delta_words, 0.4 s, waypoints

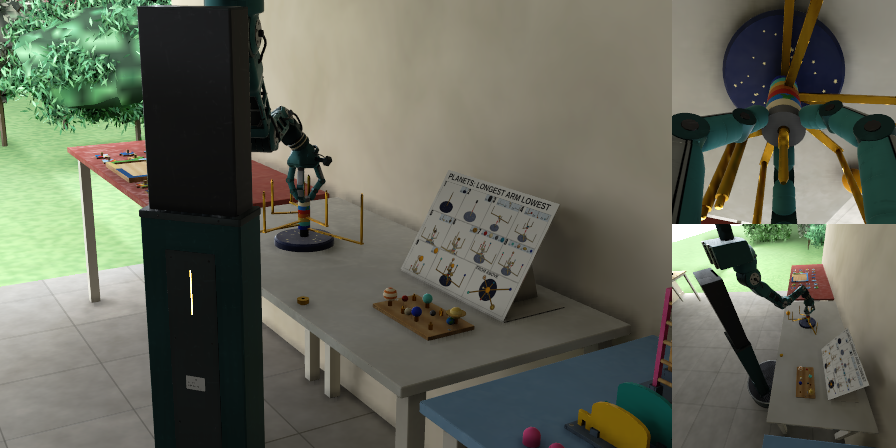R -93 626 2444, 0 100 0, -93 0 -36, 28, tips 0 -23 151, 19 11 150, -19 11 150. Base. Camera 769, 0 28 96, 100 0 0

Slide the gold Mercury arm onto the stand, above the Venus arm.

R down 1 near 1 tipaway 0 open 3t500498500i502501500m498501500 B500500500
